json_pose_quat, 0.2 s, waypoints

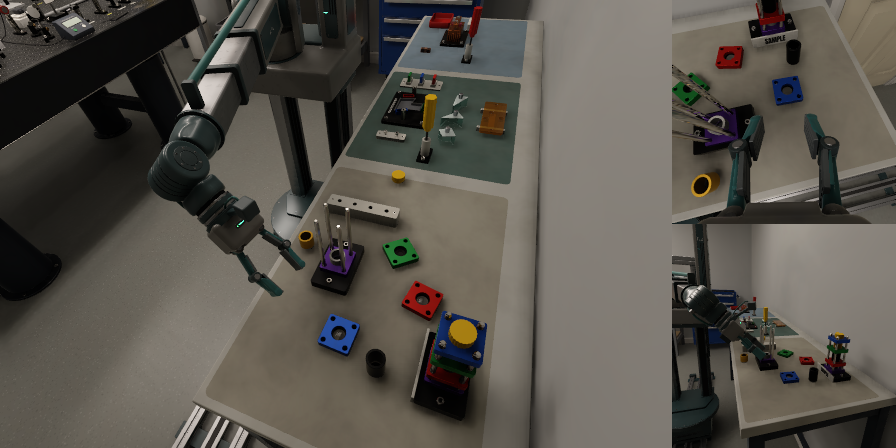R 766 394 102, 15 72 -67, 98 -20 0, 47. Camera 1009 624 572, -59 -30 -75, -37 93 -8
{"arm": {"position": [0.766, 0.394, 0.102], "rotation": [0.255, -0.709, -0.579, -0.313], "gripper": 0.047}}

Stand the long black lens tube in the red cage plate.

{"arm": {"position": [0.807, 0.494, 0.094], "rotation": [0.238, -0.742, -0.528, -0.337]}}
